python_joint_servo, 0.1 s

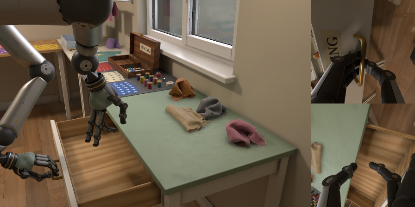R joints 96 44 -116 129 -66 -31 -29, 461 -190 905, 35 1 -94, -88 -34 -33, 26, tips 0 -23 145, 23 102 129, 0 21 147, -23 103 129. L joints 40 -7 -148 87 -11 -105 158, 245 -5 659, 83 0 -56, -56 0 -83, 0, tips 0 6 144, 23 -5 146, 0 -9 147, -23 -5 146. Torso joints 775. Base. Camera 237 -996 1327, 38 84 -39, 91 -41 -1
right.servo_j([1.671, 0.763, -2.032, 2.244, -1.153, -0.536, -0.511])
right.gripper.move(0.026)
right.move_thumb(0.000, -0.023, 0.145)
right.move_index(0.023, 0.102, 0.129)
right.move_middle(0.000, 0.021, 0.147)
right.move_ring(-0.023, 0.103, 0.129)
left.servo_j([0.696, -0.122, -2.582, 1.519, -0.187, -1.824, 2.750])
left.gripper.move(0.000)
left.move_thumb(0.000, 0.006, 0.144)
left.move_index(0.023, -0.005, 0.146)
left.move_middle(0.000, -0.009, 0.147)
left.move_ring(-0.023, -0.005, 0.146)
torso.move(0.775)
base.move(0.000, 0.000, 0.000)

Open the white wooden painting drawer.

right.servo_j([1.671, 0.763, -2.032, 2.245, -1.154, -0.536, -0.510])
right.move_middle(0.000, 0.021, 0.146)
left.servo_j([0.695, -0.122, -2.582, 1.521, -0.187, -1.827, 2.750])
left.gripper.move(0.005)
left.move_thumb(0.000, 0.013, 0.144)
left.move_index(0.023, -0.013, 0.146)
left.move_middle(0.000, -0.013, 0.146)
left.move_ring(-0.023, -0.013, 0.146)
